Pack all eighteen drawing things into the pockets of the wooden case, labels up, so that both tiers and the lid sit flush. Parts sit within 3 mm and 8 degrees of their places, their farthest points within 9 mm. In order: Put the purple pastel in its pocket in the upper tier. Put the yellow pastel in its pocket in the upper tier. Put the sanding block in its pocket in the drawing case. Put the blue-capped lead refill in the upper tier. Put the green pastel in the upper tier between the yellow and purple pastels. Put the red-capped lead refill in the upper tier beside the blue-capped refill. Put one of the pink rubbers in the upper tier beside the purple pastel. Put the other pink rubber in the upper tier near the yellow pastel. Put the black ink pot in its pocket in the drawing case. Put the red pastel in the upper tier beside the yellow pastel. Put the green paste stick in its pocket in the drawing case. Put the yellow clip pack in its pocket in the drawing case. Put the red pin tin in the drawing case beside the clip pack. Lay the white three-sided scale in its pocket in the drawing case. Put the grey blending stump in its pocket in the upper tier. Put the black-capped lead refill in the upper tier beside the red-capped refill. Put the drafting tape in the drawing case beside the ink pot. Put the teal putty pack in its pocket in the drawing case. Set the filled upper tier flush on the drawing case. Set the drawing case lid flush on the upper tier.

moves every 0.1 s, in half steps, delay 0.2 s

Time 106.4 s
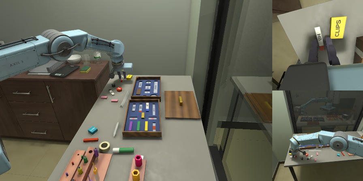C530 R469617494505595529599499485018e422543416

R500502500
R502500499500500500491
hold
R500500500
hold
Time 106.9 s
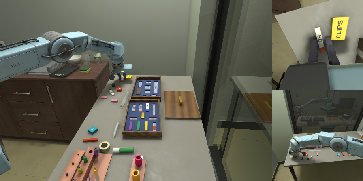C530 R469618494505595529599499485015e422545416

R500500500500500500497
R500500500500500500497
R500498500500500500497
R500486500500500500497
R502470495500500500497
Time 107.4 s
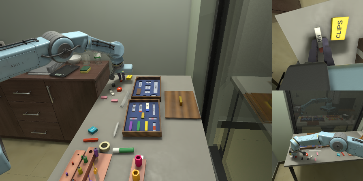C530 R469618494505595530599499485011e422545416

R506452480
R513446461
R523456434501498502500
R530474411
R532488402500496500500
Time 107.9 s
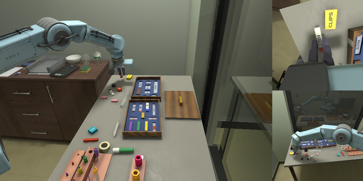C530 R471608488505595530599499486011e424533412

R529496401
R531500400498498501500
R533500399499498503500
R533500401500496500500
R533502399500496500500
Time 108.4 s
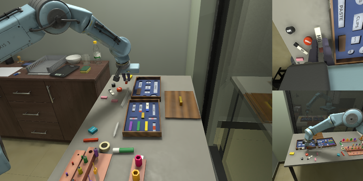C530 R480606461504595530599500488011e433514395

R531502400
R532500402500498500500
R533502399500498500500
R532506402500498500500
R528516417500498500500
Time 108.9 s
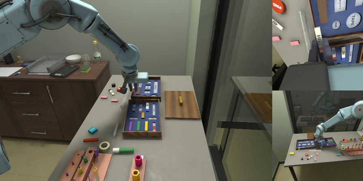C530 R489606433503595530600499491011e442507375

R523524430498498501500
R514530458
R503530483
R500520496
hold
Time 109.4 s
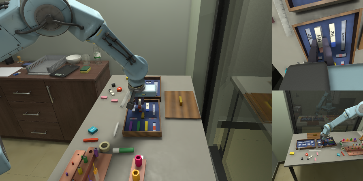C530 R495612415503596529600500492011e447508361

hold
hold
R501504502500498500500
R503506501500496500500
R502508499
R500510500
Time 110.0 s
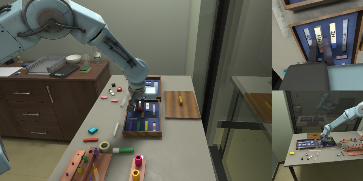C530 R495614415503596529600500493011e448510361

R500508500
R500506500
R500504500
hold
hold
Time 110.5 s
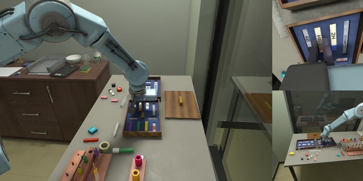C530 R495616415502596529600500494011e449512361

R500500500500500500505
hold
hold
hold
R498494501500502500500
R494480505500504500500
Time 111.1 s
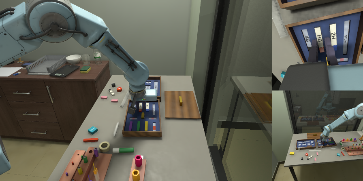C530 R495616415502596529600500494016e449512361

R487474510497514503500
R477478517493530510500
R471484522492542512500
R467488524491552513500
R467492524489558514505
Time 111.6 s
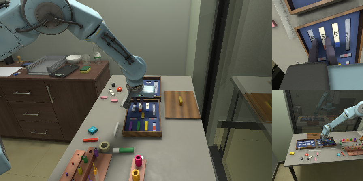C530 R492611417502596527598503482016e446507365

R466496527489560514500
R466498527490560511500
R466500527489560510500
R464500528489562510500
R464500528489562510500
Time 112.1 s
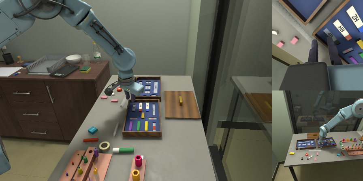C530 R483610424502599517574510433021e436502381

R464500528488562508500
R465500529489562505500
R465500529490558502500
R466500527490552502500
R467502524492540502500
